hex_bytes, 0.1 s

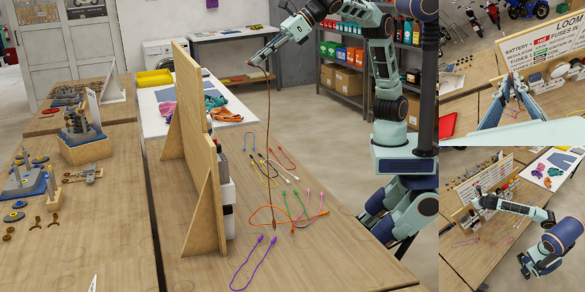R 96 259 1466, -83 56 -7, -9 0 100, 10. Base. Camera 855, -3 34 94, 100 10 0

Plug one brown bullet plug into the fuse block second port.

77B8C27C28227407E1FFD800800800
